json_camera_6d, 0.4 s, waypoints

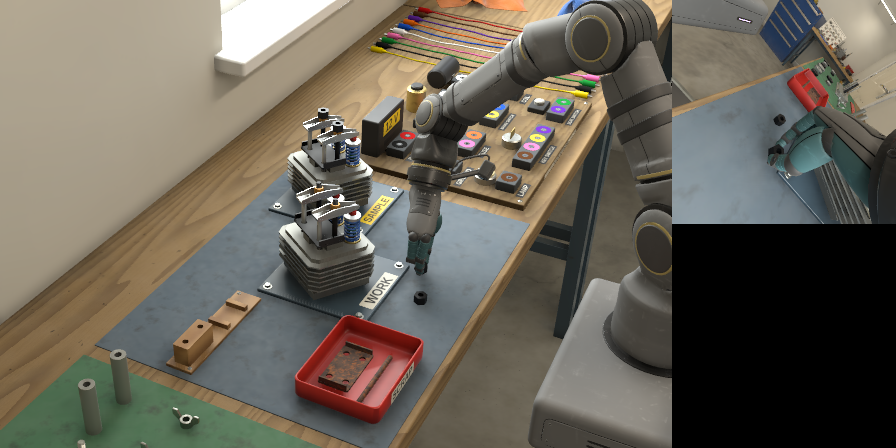R 127 60 1479, -2 83 55, -35 51 -78, 5, tips 13 26 104, 13 50 105, 5 37 58. Base. Camera 887, 2 -83 -55
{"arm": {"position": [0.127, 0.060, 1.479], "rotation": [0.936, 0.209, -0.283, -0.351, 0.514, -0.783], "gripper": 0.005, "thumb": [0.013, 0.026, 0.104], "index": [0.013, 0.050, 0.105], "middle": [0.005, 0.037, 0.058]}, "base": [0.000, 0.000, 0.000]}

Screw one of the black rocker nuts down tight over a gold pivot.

{"arm": {"position": [0.100, -0.014, 1.433], "rotation": [0.936, 0.208, -0.284, -0.352, 0.513, -0.783], "gripper": 0.000, "thumb": [0.015, 0.041, 0.099], "index": [0.016, 0.035, 0.100], "middle": [0.005, 0.037, 0.054]}, "base": [0.000, 0.000, 0.000]}
